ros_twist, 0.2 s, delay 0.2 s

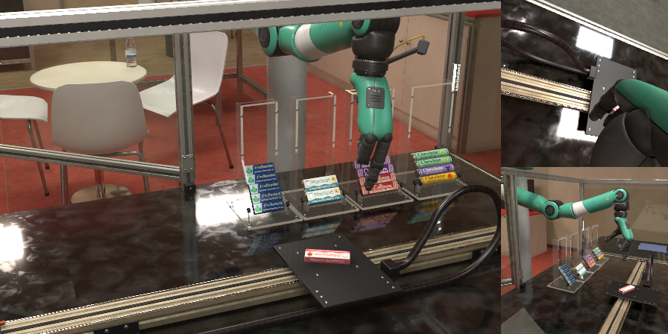R 14 746 1105, -11 -50 -86, 34 80 -50, 85, tips 21 -14 152, 21 129 153, 9 54 93. Camera 661 1858 1582, -32 -87 -37, -94 34 -1

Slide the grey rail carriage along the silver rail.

twist: {linear: {x: 0.000, y: 0.000, z: 0.000}, angular: {x: 0.00, y: 0.00, z: 0.00}}
gripper: {position: 0.086}
thumb: {thumb_x: 0.000, thumb_y: 0.000, thumb_z: 0.000}
index: {index_x: 0.000, index_y: 0.000, index_z: 0.000}
middle: {middle_x: 0.000, middle_y: 0.000, middle_z: 0.000}
